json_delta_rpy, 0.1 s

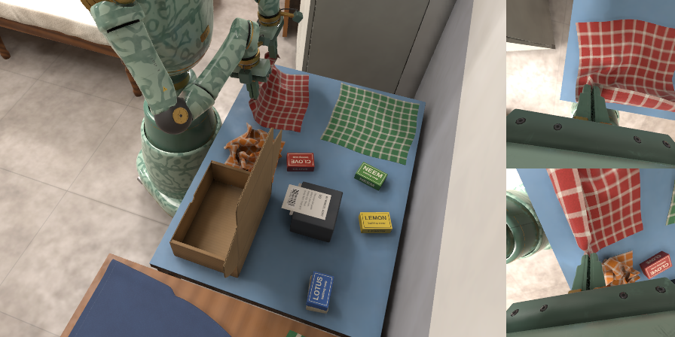R 328 -75 107, 14 -1 -99, 99 0 14, 2. L 326 114 108, 13 -1 -99, -1 -100 0, 3. Base. Camera 638 -946 1063, -19 53 -83, 94 34 0

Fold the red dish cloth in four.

{"right": {"position": {"x": 4.1, "y": 0.4, "z": 0.0}, "rotation": {"roll": 0.0, "pitch": 0.0, "yaw": 0.5}, "grip": 0.03}, "left": {"position": {"x": 2.4, "y": -0.3, "z": 0.1}, "rotation": {"roll": -0.2, "pitch": 0.5, "yaw": 0.5}, "grip": 0.03}}
